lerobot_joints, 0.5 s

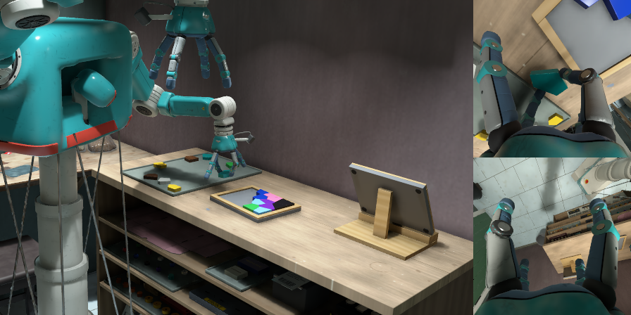R joints 108 59 -81 69 -69 105 125, 522 -294 505, 0 0 -100, 0 100 0, 126, tips 0 -73 123, 72 0 123, 0 72 123, -72 0 123. L joints -12 48 3 113 -132 90 -11, 299 478 72, 10 0 -99, 92 -38 10, 35, tips 0 23 123, 86 0 116, 0 -25 123, -87 0 116. Torso joints 580. Base. Camera 985 -1274 676, -33 90 -28, 93 36 5
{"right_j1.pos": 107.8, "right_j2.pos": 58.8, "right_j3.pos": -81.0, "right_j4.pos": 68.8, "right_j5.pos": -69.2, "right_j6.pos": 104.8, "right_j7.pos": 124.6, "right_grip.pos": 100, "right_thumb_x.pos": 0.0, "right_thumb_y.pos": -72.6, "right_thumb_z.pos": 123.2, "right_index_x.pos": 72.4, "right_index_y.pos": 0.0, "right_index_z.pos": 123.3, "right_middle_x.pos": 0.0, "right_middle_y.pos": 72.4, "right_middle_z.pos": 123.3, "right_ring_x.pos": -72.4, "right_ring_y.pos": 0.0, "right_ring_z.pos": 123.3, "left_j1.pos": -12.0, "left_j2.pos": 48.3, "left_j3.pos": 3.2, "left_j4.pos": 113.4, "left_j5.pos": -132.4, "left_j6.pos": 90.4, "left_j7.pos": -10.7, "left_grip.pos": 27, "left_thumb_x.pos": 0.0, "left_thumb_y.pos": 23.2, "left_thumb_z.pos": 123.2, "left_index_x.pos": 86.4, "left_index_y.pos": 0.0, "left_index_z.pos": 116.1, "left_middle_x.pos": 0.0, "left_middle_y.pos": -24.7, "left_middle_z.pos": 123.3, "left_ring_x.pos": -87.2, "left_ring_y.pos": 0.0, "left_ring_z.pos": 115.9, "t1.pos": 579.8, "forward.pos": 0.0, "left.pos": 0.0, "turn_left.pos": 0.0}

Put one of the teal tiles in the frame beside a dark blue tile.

{"right_j1.pos": 107.8, "right_j2.pos": 58.9, "right_j3.pos": -81.0, "right_j4.pos": 68.9, "right_j5.pos": -69.1, "right_j6.pos": 104.9, "right_j7.pos": 124.7, "right_grip.pos": 100, "right_thumb_x.pos": 0.0, "right_thumb_y.pos": -72.5, "right_thumb_z.pos": 123.2, "right_index_x.pos": 72.3, "right_index_y.pos": 0.0, "right_index_z.pos": 123.3, "right_middle_x.pos": 0.0, "right_middle_y.pos": 72.3, "right_middle_z.pos": 123.3, "right_ring_x.pos": -72.3, "right_ring_y.pos": 0.0, "right_ring_z.pos": 123.3, "left_j1.pos": 1.1, "left_j2.pos": 39.1, "left_j3.pos": 3.3, "left_j4.pos": 99.0, "left_j5.pos": -141.6, "left_j6.pos": 88.4, "left_j7.pos": 12.4, "left_grip.pos": 15, "left_thumb_x.pos": 0.0, "left_thumb_y.pos": 17.3, "left_thumb_z.pos": 121.3, "left_index_x.pos": 83.4, "left_index_y.pos": 0.0, "left_index_z.pos": 118.1, "left_middle_x.pos": 0.0, "left_middle_y.pos": -16.7, "left_middle_z.pos": 120.2, "left_ring_x.pos": -89.2, "left_ring_y.pos": 0.0, "left_ring_z.pos": 114.9, "t1.pos": 579.4, "forward.pos": 0.0, "left.pos": 0.1, "turn_left.pos": 0.0}
